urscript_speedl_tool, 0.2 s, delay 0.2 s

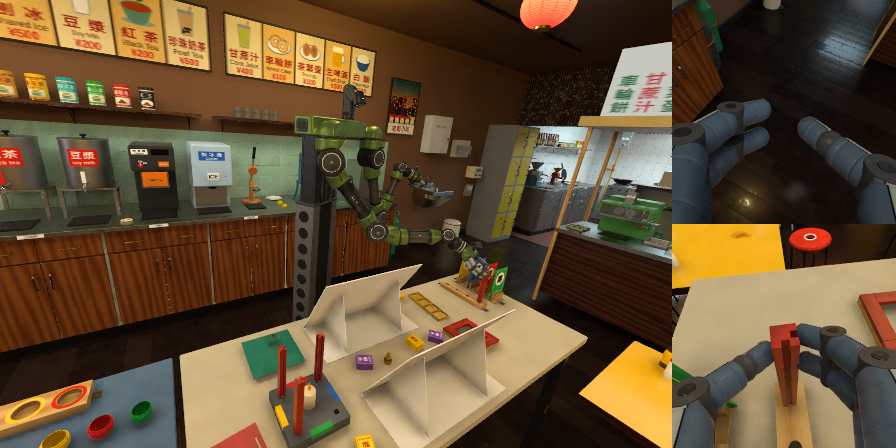R 713 558 1126, 40 50 -77, -88 -2 -47, 12, tips 0 -14 144, 12 15 147, -12 16 146. L 592 312 1927, 48 56 67, 81 0 -58, 20, tips 0 19 145, 12 -18 147, -12 -18 146. Base. Camera 722, 2 31 95, 100 -7 0

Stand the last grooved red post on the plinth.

speedl(in_tool([0.074, 0.003, -0.043, 0.00, 0.00, 0.00]), a=5) # right
rq_move(255) # right
set_thumb([0.000, 0.000, 0.000]) # right
set_index([0.000, 0.000, 0.000]) # right
set_middle([0.000, 0.000, 0.000]) # right
speedl(in_tool([0.000, 0.000, 0.000, 0.00, 0.00, 0.00]), a=5) # left
rq_move(214) # left
set_thumb([0.000, 0.000, 0.000]) # left
set_index([0.000, 0.000, 0.000]) # left
set_middle([0.000, 0.000, 0.000]) # left
set_base([0.000, 0.000, 0.00])
